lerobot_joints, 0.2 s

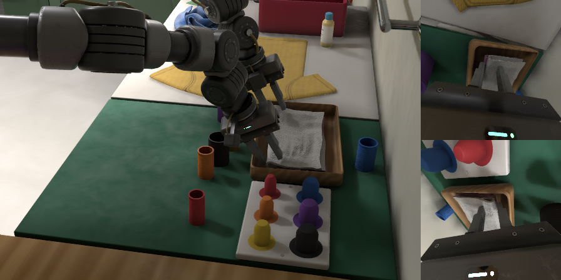R joints 87 -1 -116 57 -47 -10 66, 713 -20 41, 46 12 -88, -89 11 -45, 27. L joints 91 14 -124 63 -42 -4 48, 738 190 43, 44 -5 -90, 89 -11 45, 27. Torso joints 688. Camera 621 -1042 716, -3 85 -53, 100 3 -1
{"right_j1.pos": 87.1, "right_j2.pos": -1.4, "right_j3.pos": -115.8, "right_j4.pos": 56.7, "right_j5.pos": -47.2, "right_j6.pos": -9.8, "right_j7.pos": 66.0, "right_grip.pos": 25, "left_j1.pos": 91.2, "left_j2.pos": 14.2, "left_j3.pos": -123.8, "left_j4.pos": 62.5, "left_j5.pos": -42.0, "left_j6.pos": -3.7, "left_j7.pos": 47.5, "left_grip.pos": 25, "t1.pos": 688.0}

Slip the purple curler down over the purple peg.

{"right_j1.pos": 87.8, "right_j2.pos": -0.8, "right_j3.pos": -115.4, "right_j4.pos": 58.1, "right_j5.pos": -47.8, "right_j6.pos": -10.2, "right_j7.pos": 66.5, "right_grip.pos": 25, "left_j1.pos": 91.8, "left_j2.pos": 14.5, "left_j3.pos": -123.5, "left_j4.pos": 63.6, "left_j5.pos": -42.5, "left_j6.pos": -3.9, "left_j7.pos": 47.8, "left_grip.pos": 25, "t1.pos": 688.0}
